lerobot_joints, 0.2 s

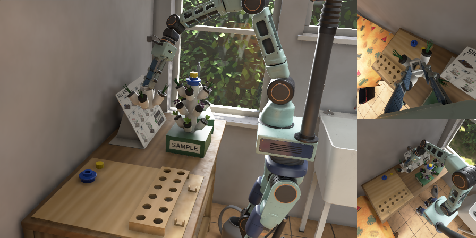R joints 6 19 -5 96 38 59 -76, 579 46 369, 27 46 -85, 75 -65 -11, 35. Torso joints 438. Base. Camera 128 1473 790, 20 -91 -36, -97 -23 5
{"j1.pos": 5.9, "j2.pos": 18.7, "j3.pos": -5.0, "j4.pos": 96.4, "j5.pos": 37.8, "j6.pos": 58.8, "j7.pos": -76.3, "grip.pos": 26, "t1.pos": 438.2, "forward.pos": 0.0, "left.pos": 0.0, "turn_left.pos": 0.0}

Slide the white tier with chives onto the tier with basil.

{"j1.pos": 7.5, "j2.pos": 16.0, "j3.pos": -7.6, "j4.pos": 94.1, "j5.pos": 36.7, "j6.pos": 61.5, "j7.pos": -69.2, "grip.pos": 19, "t1.pos": 438.3, "forward.pos": 0.0, "left.pos": 0.1, "turn_left.pos": 0.0}
